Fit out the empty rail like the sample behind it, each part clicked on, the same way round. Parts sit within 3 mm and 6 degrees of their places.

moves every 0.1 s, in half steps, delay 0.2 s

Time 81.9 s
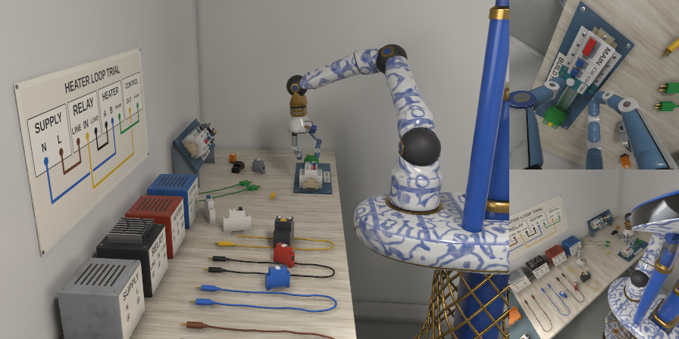C519 R536637677506600501400506504033t500443647i507504647m493504647e604546650

R475492378499494502500e486468463
R475494378499492502500e482472465
R475494378496492502500
R475494378496494502500
R475494378499494502500
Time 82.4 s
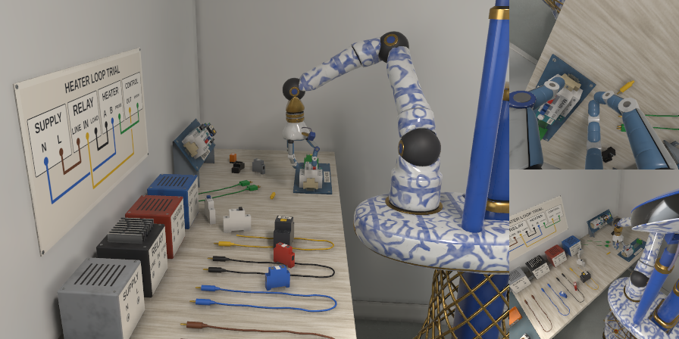C519 R530635642505600501400505497033t500443647i507504647m493504647e600538640

R474496376499494502500e465484467
R475496378499494502500e461490472
R474496379497494503500e457494471
R475498378497494503500
R475498378497494500500
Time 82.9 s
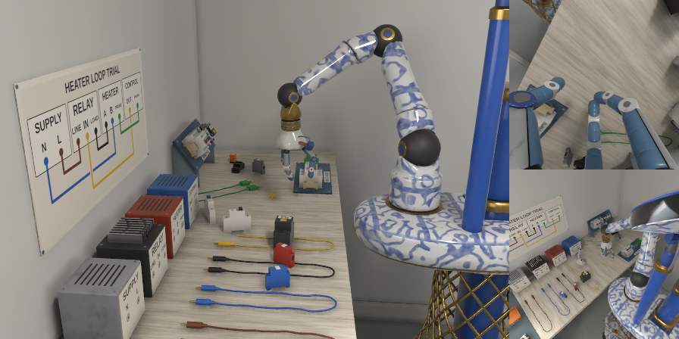C519 R524634611504600501400504492033t500443647i507504647m493504647e590533630

R475498378497492500500
R474500379499494502500e441508465
R477502379499494502500e439512464
R477502379497494503500e437514457
R475500380497494503500e436516452
